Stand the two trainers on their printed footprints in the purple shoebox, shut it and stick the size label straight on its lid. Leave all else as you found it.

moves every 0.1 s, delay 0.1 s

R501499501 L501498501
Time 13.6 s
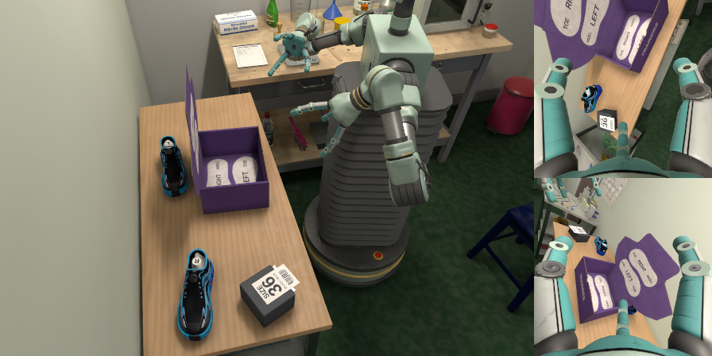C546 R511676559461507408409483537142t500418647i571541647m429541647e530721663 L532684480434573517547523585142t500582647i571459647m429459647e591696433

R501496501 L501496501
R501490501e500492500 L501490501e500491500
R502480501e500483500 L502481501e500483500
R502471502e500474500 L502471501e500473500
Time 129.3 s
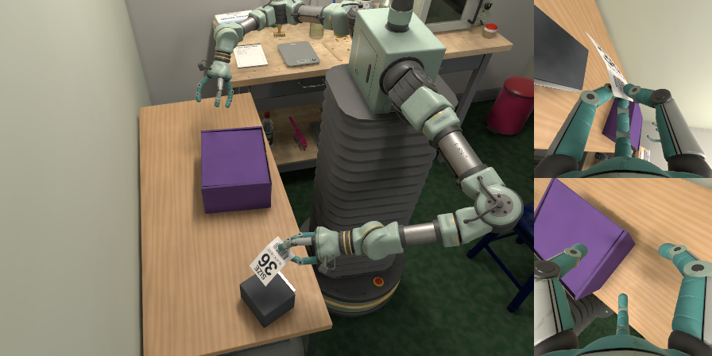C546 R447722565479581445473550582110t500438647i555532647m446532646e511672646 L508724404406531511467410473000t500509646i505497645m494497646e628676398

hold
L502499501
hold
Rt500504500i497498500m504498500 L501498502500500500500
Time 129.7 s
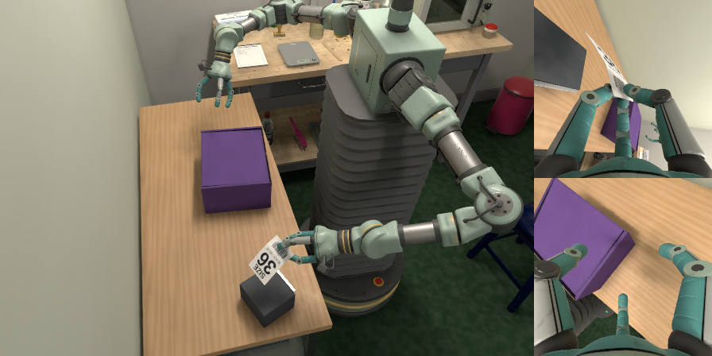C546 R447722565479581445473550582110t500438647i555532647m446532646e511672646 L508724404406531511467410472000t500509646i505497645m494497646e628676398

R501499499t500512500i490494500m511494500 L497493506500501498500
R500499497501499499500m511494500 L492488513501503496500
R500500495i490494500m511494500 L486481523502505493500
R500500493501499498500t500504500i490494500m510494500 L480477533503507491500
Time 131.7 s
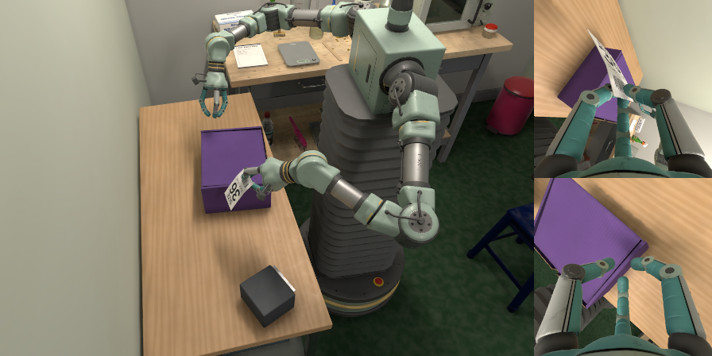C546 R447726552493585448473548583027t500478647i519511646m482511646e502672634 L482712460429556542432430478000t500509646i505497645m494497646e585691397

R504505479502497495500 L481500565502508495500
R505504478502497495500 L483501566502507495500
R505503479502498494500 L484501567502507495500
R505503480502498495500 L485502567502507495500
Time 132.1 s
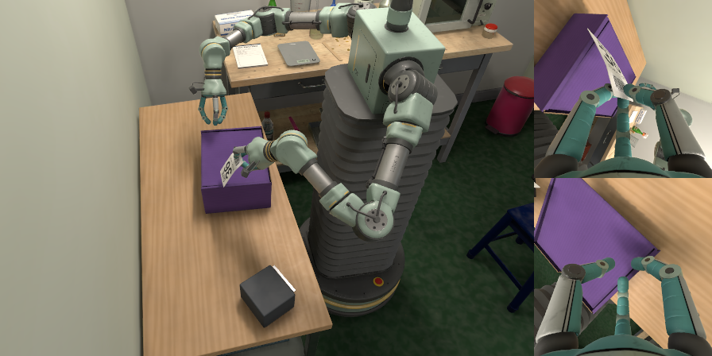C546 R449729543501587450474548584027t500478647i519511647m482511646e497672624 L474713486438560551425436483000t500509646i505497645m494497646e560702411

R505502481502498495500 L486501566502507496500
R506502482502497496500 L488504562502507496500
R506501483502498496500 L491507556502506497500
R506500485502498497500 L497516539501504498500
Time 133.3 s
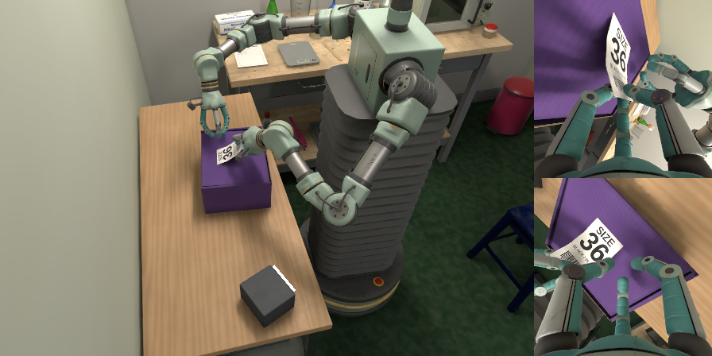C546 R453730529513589455474547585027t500478647i519511647m482511646e492671609 L475730514447562558420441490000t500509646i505497645m494497646e550715429

hold
hold
L501499500
hold
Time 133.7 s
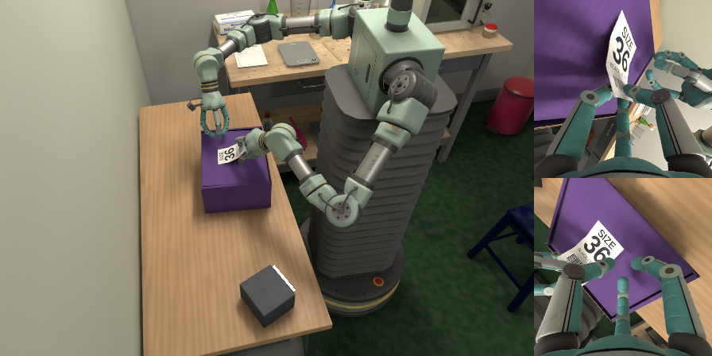C546 R453730529513589456474546585027t500478647i519511647m482511646e491671608 L476731514447562558420441490000t500509646i505497645m494497646e551716429

hold
hold
R502499501
L502499500
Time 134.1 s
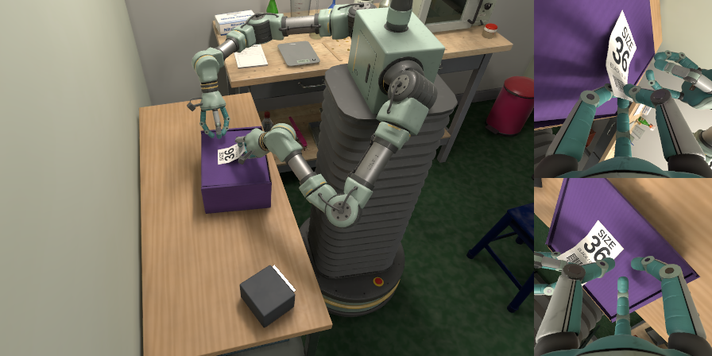C546 R453730529513589456474546585027t500478647i519511647m482511646e491671608 L476731514447562558420441490000t500509646i505497645m494497646e551716429

hold
R502498501
hold
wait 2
R504500493
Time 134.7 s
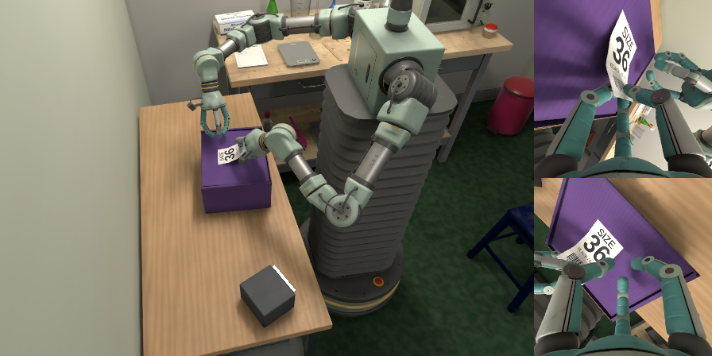C546 R453730529513589456474546585027t500478647i519511647m482511646e492671609 L476731514447562558420441490000t500509646i505497645m494497646e551716429

R507501486 L501499501
R513503474 L502503501500499500500e499500500
R516504467 L504507501
R518505462 L505510501
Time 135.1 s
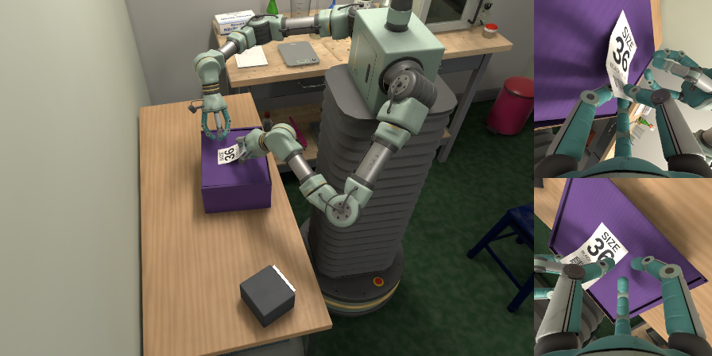C546 R454731525513589455474546585027t500478647i519511647m482511646e491672606 L476731514447562558420441490000t500509646i505497645m494497646e551716429

R516506464 L505509501
R512507473 L503506500
R509509483
R504510493
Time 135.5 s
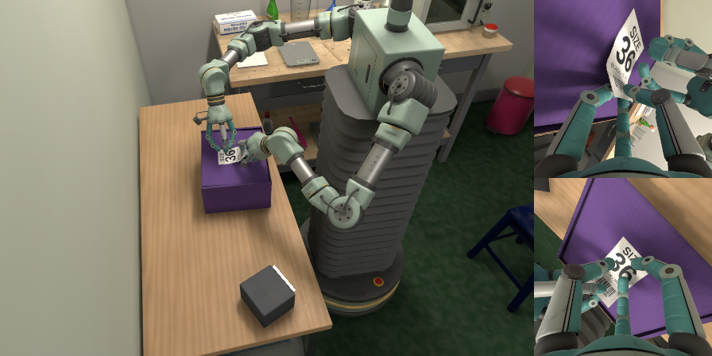C546 R460734512513589456474546585027t500478647i519511647m482511646e490674597 L477735514447562558420441489000t500509646i505497645m494497646e553718429

R503511498
R501511500
R502510500
hold
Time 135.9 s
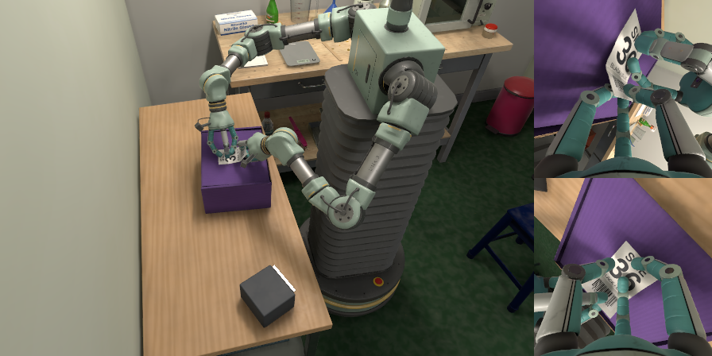C546 R461737511513589456474546585027t500478647i519511647m482511646e491676596 L477735514447562558420441489000t500509646i505497645m494497646e553718429

R502505500500500499500m499502501
Rm498503502 L501499501
R502504500
Ri502503502m497504502
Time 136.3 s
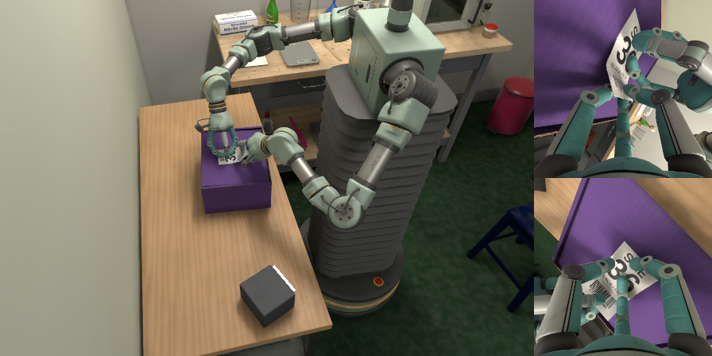C546 R460738511513588455474547585024t500478647i518509645m483509645e491677596 L477735514447562558420441489000t500509646i505497645m494497646e553718429

Ri503504502 Lt500491496i489506493m511507493
Rm496505503 Lt500497499i496502498m504502498
Ri503505503 Lt500501500i501500500m499500500
Ri504505503m496506503 Lt500502500i502499500m498499500
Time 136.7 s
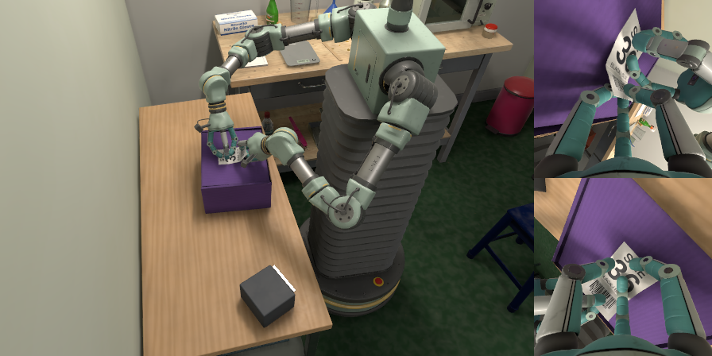C546 R460738511513588455474547585024t500478647i517509645m483509645e491677596 L477735514447562558420441489000t500509646i505497646m494496646e553718429

Ri504505503m495506503 Lt500503500i503498500m497499500
L501499500t500503500i503498500m497499500
Ri505506503m494506503 Li503498500
Rm494507503 Lt500500499m498499500
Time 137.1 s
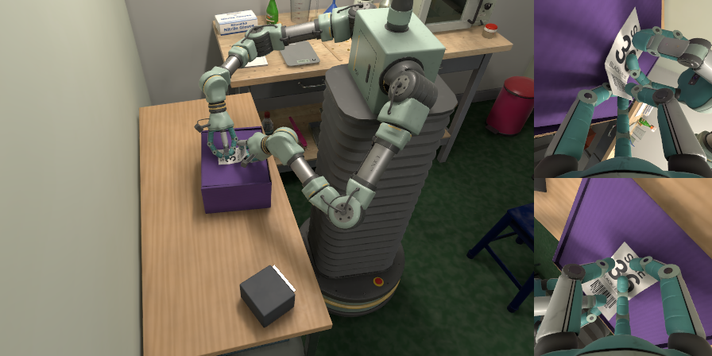C546 R460738511513588455474547585025t500478647i517509646m483509646e491677596 L477735514447562558420441489005t500512646i507496646m491495646e553718429

Ri506506503 Li503499500
Lm499500499
Ri506507503m493507503
Ri507507503m493508503
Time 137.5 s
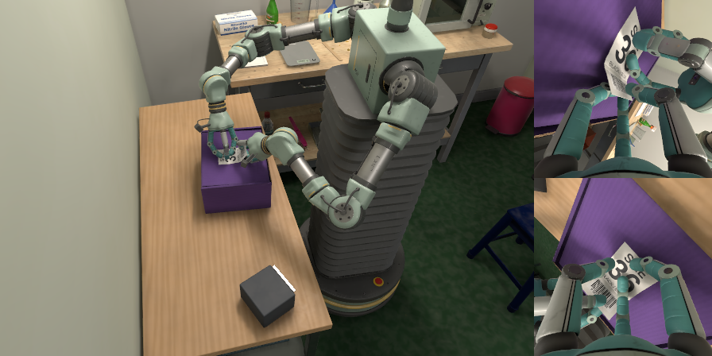C546 R460738511513588455474547585025t500478647i517510646m483510646e491677596 L477735514447562558420441489007t500512646i509495645m489494646e553718429

Rm492508503
Lt500501501i502499501m499499501
Ri508507504 Lt500502501
Rm492507503 Lm499499501
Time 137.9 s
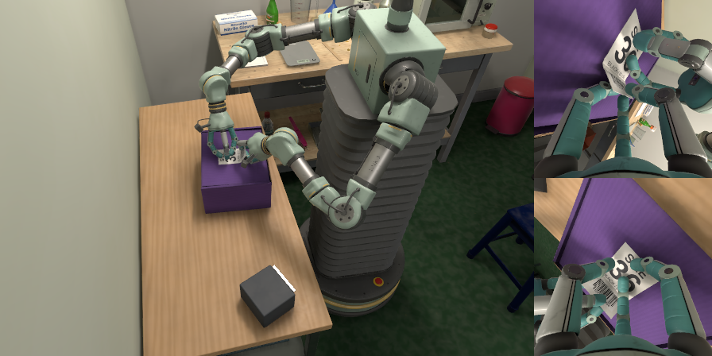C546 R460738510513588455474547585026t500478647i517511646m482511646e491677596 L477735514447562558420441489009t500513646i511494646m489494646e553718429

hold
Ri509507504m491507503 Li501499500
L500499501
hold
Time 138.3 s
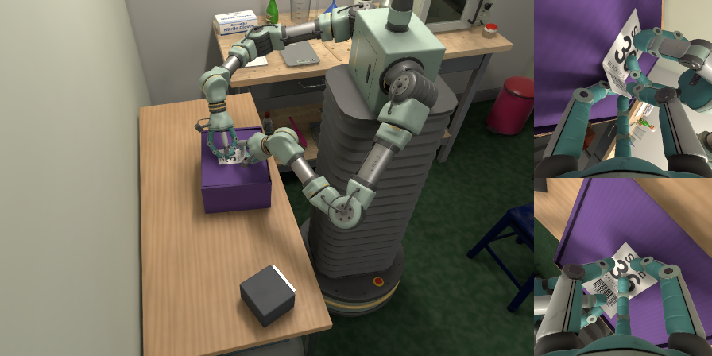C546 R460738510513588455474547585026t500478647i518511646m482511646e491677596 L477735514447562558420441489012t500514646i512493646m488493646e553718429

hold
Ri510507504 L502498501
L504497501
L506496502
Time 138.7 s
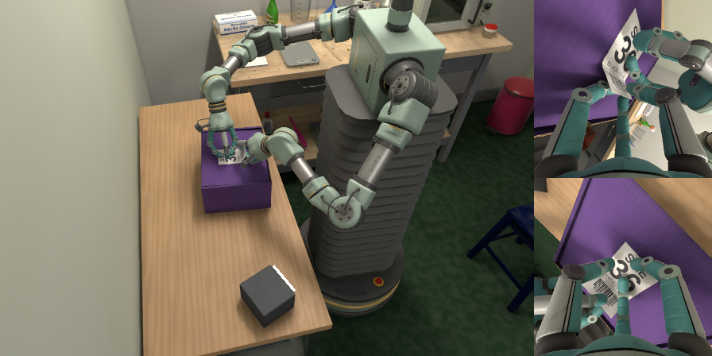C546 R460738510513588455474547585027t500478647i518511646m482511646e491677596 L477735514447562558420441489012t500514646i512493646m488493646e553718429

Ri511507504m491506503 L508496501
L509496501
L511495501
L513493502
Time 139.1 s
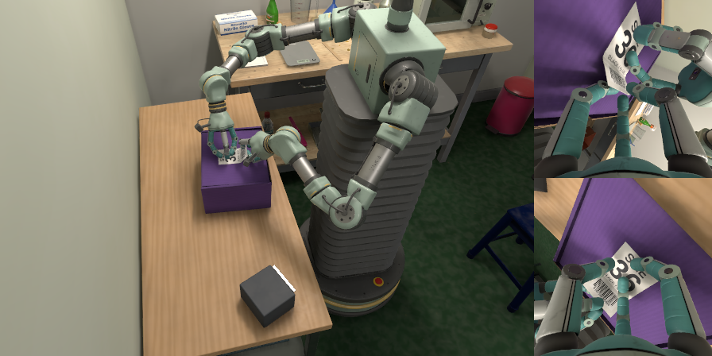C546 R460738510513588455474547585027t500478647i518511646m481511646e491677596 L480734514447562558420441489012t500514646i513493646m488493646e554718429

Ri512507504 L516492502
L519488499500501498500
R502505501m491506503 L520484494501501496500
R502500501i512508503 L515478481501501493500
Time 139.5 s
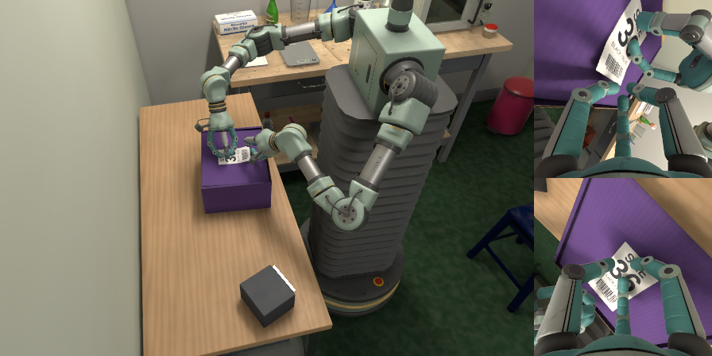C546 R460738511513588455474547585027t500478647i519510646m481511647e491677596 L486731514447562558419442489012t500514646i512493646m488493646e556717426

R502494501 L509475469501501490500
R505489501 L503474459501501488500
R509485502i506506502 L499476454501501488500
R518485503i500502501m503498499 L496479453501500489500
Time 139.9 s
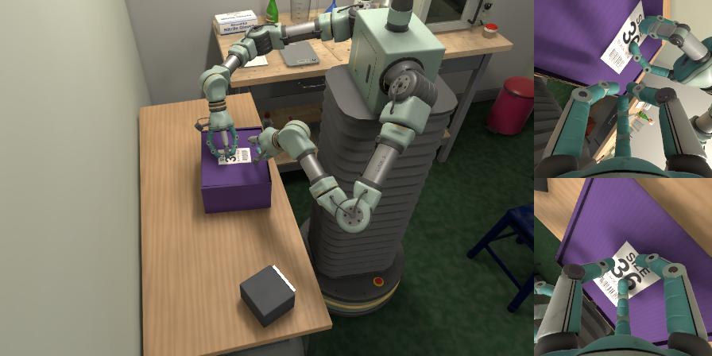C546 R461736511514589456474546585041t500478647i528517649m473516649e490675597 L489723504456567559413452489012t500514646i512493646m488493646e556706416

R527487504i492495498m507495498 L495481453501500489500
R532495505i491493498m507495498 L496484457502500490500
R532502505i492494497m505497498 L496486463501500491500
R524509504 L497491476
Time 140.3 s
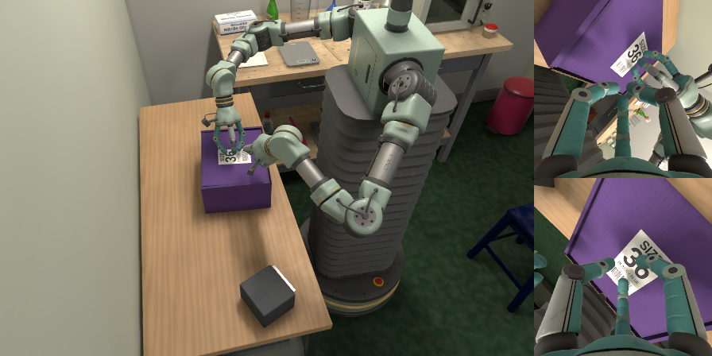C546 R469733512513589456474546585032t500478647i522513648m479512648e491675603 L487717487465571561407464488012t500514646i512493646m488493646e559697408

R516513503 L498495489500500497500
R507514502
R503513502
R501509501
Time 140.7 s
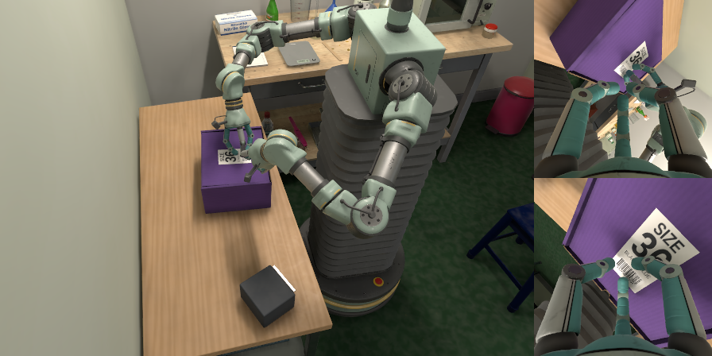C546 R475737512514589456474547585028t500478647i519511646m481511647e492678604 L486716482468572561406468488012t500514646i512493646m488493646e560695407

R501505501
R502504501
R502502501
R502497500i501503502m500501501 L501499501
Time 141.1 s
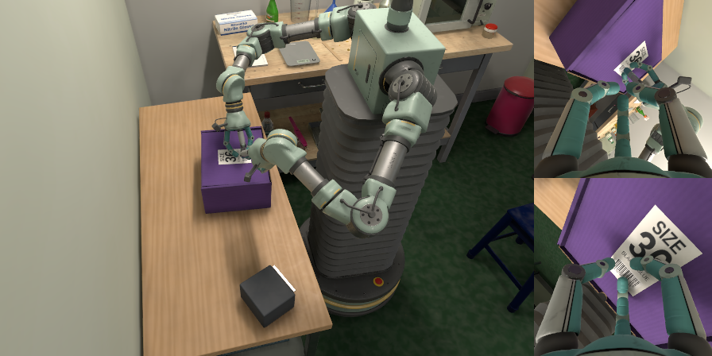C546 R474739512513588455474547585027t500478647i519509645m481510646e492678604 L486716483467572561406468488012t500514646i512493646m488493646e560695407

R502490501
R501481504
R500475509
R500475512i500500499
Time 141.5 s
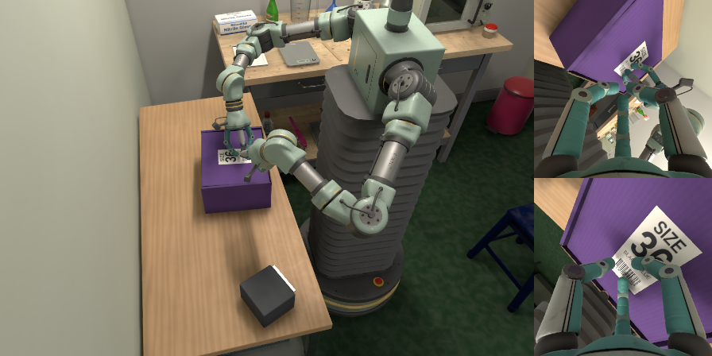C546 R474735513514589456474546585028t500478647i519512647m481511647e492676605 L486716482468572561406468488012t500514646i512493646m488493646e560695407

R501480512i500499499
R501487509
hold
hold
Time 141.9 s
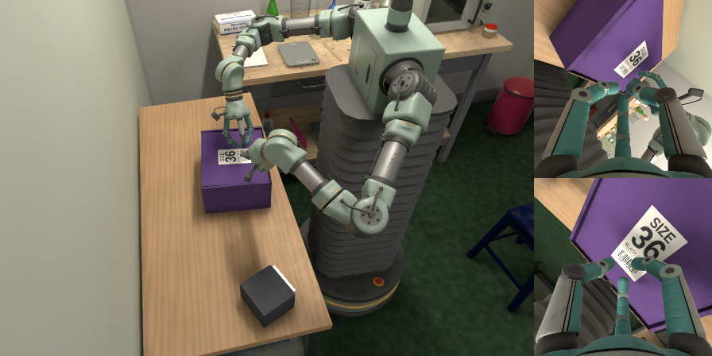C546 R474729516514588455474547585028t500478647i519511646m481511647e492673608 L487716483467572561406468488012t500514646i512493646m488493647e560695407

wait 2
R501499501
hold
R500499501
hold
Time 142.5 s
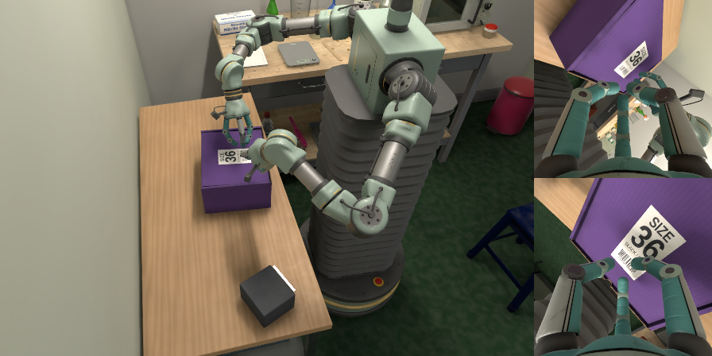C546 R474729516514588456474547585028t500478647i519511646m481511647e492673608 L486716483467572561406468488012t500514646i512493646m488493646e560695407

hold
L502499501
hold
hold
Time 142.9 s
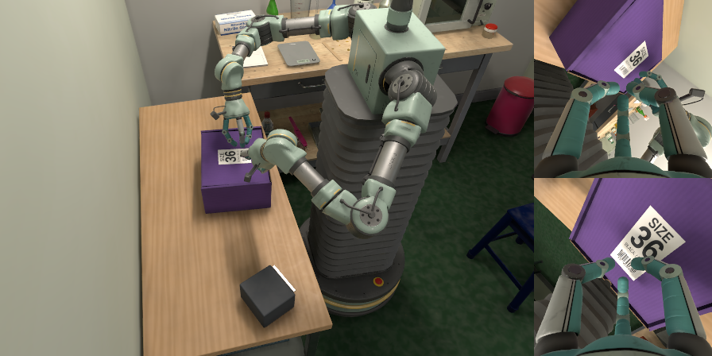C546 R474729516514588456474547585028t500478647i519511646m481511647e492673608 L487716483468572561406468488012t500514646i512493646m488493646e560695407

R502492509t500492500i507504500m493504500 L502496500t500509500i507496500m492495500
R503485518t500483500i514508500m486508500 L504493498t500517500i515492500m485491500
R503477528t500476500i520512500m480512500 L506490497t500524500i521488500m479488500
R504473535t500476500i521512500m479512500 L508489496t500526500i524486500m476486500
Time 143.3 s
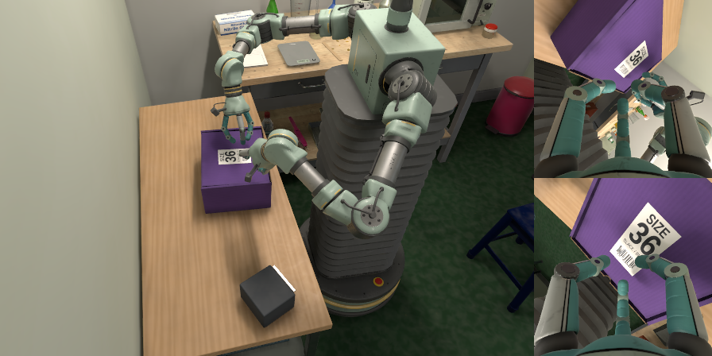C546 R474726519514589456474547585049t500467647i528516647m472516647e492671610 L487715482468572561406468488034t500526647i521488646m479488647e560695407

R504472543i515509500 L510487493t500523500i521487500m478488500
R504472550 L511487491
R504474554 L513487489
R504475556 L513488489
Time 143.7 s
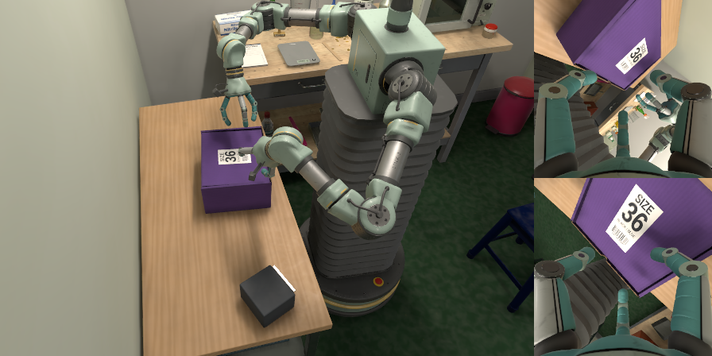C546 R475716537513588455474547585089t500447647i545526647m455526647e497664627 L491711479467572561406468488088t500552647i544474646m455474647e564692403

R504478552 L512490490m499499500
R505480547 L511491492i501500500
R504483538 L509493494
R503486529 L507494495
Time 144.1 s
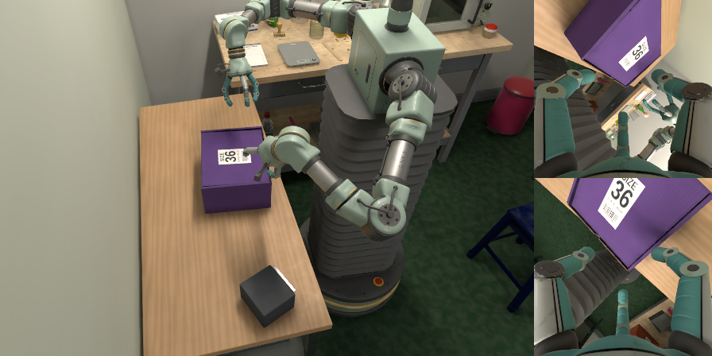C546 R476709554513588455474547585089t500447647i546526647m455526647e505660641 L494708475467572561406467488090t500553647i545474646m454474647e568689401

R502491517 L504496497
hold
hold
R501499500
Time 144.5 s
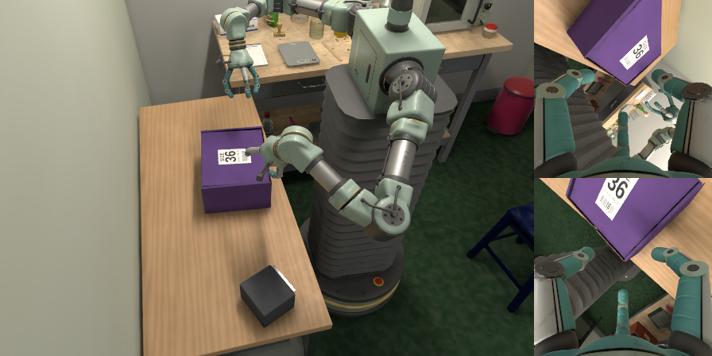C546 R476707558514588455474547585089t500447647i546526647m455526647e507658644 L495707475467572561406468488090t500553647i546474646m454474647e568688400

hold
hold
hold
hold
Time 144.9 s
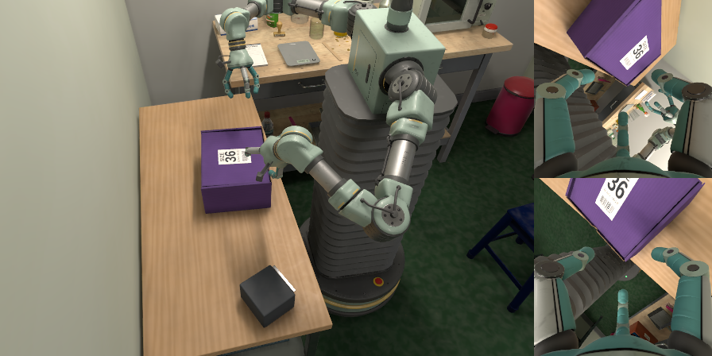C546 R476707558514588455474547585089t500447647i546526647m455526647e507658644 L495707474467572561406468488090t500553647i546474646m454474647e568688400

hold
hold
hold
hold
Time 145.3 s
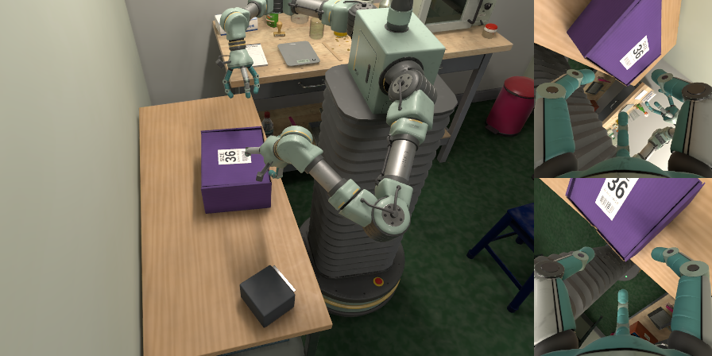C546 R476707558514588455474547585089t500447647i546526647m455526647e507658644 L495707474467572561406468488090t500553647i546474646m454474647e568688400

done
